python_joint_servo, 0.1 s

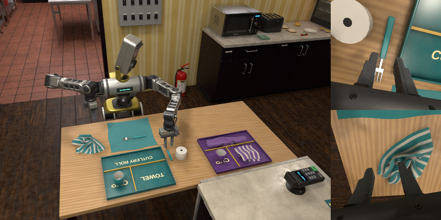R joints 147 55 -120 115 -55 96 -46, 345 -240 182, 0 -1 -100, 99 16 0, 40. L joints 99 20 -91 51 92 -92 -149, 610 178 76, 10 0 -99, 0 -100 0, 28. Torso joints 288. Base. Camera 1707 -229 1178, -77 26 -58, 29 95 4
right.servo_j([2.565, 0.963, -2.089, 1.999, -0.964, 1.674, -0.810])
right.gripper.move(0.040)
left.servo_j([1.726, 0.354, -1.581, 0.885, 1.603, -1.607, -2.609])
left.gripper.move(0.028)
torso.move(0.288)
base.move(0.000, 0.000, 0.000)

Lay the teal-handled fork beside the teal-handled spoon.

right.servo_j([2.566, 0.962, -2.088, 1.998, -0.963, 1.675, -0.810])
left.servo_j([1.706, 0.358, -1.624, 0.892, 1.619, -1.556, -2.607])
